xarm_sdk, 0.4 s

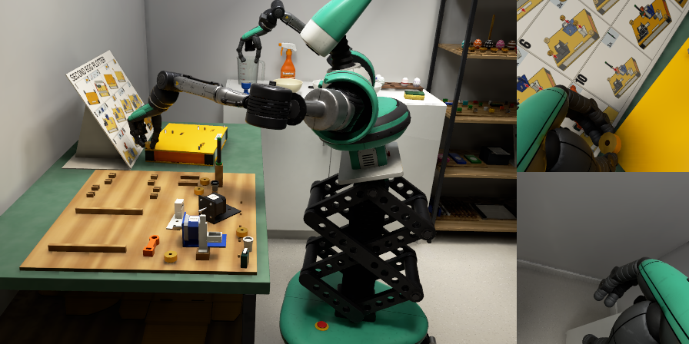R 475 -418 1053, 0 0 -100, 98 -20 0, 40, tips 15 19 125, 23 74 126, 6 74 125, -10 40 66, -22 39 60. L 623 259 908, 0 0 -100, -96 27 0, 14, tips 14 -32 124, 23 -63 125, 6 -59 123, -9 -40 59, -21 -40 53. Base. Camera 64 1509 1378, 17 -91 -38, -98 -20 3
right.set_servo_cartesian([474.6, -417.6, 1052.8, -179.9, 0.2, 78.7])
right.set_gripper_position(352)
right.move_thumb(14.9, 19.4, 124.7)
right.move_index(23.4, 73.9, 125.5)
right.move_middle(6.2, 74.4, 125.1)
right.move_ring(-9.7, 40.3, 66.3)
right.move_little(-21.6, 39.4, 60.0)
left.set_servo_cartesian([622.9, 259.2, 908.3, 179.8, 0.1, -105.6])
left.set_gripper_position(127)
left.move_thumb(13.9, -31.6, 123.8)
left.move_index(23.4, -62.8, 124.7)
left.move_middle(5.6, -59.0, 123.0)
left.move_ring(-9.4, -40.2, 58.5)
left.move_little(-21.1, -40.3, 53.1)
base.move(0.0, 0.0, 0.0)

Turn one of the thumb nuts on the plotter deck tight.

right.set_servo_cartesian([475.1, -418.0, 1052.2, -179.9, 0.2, 78.7])
right.set_gripper_position(353)
right.move_thumb(15.2, 19.7, 124.6)
right.move_index(23.4, 74.1, 125.5)
right.move_middle(6.2, 74.5, 125.1)
right.move_ring(-10.5, 39.8, 66.3)
right.move_little(-21.4, 39.4, 60.1)
left.set_servo_cartesian([624.7, 255.4, 910.0, 179.8, 0.3, -125.3])
left.set_gripper_position(0)
left.move_thumb(18.9, -59.6, 112.8)
left.move_index(21.6, -49.0, 119.7)
left.move_middle(5.3, -51.8, 119.8)
left.move_ring(-10.4, -41.3, 57.3)
left.move_little(-21.1, -41.3, 51.1)
base.move(0.1, 0.0, 0.0)
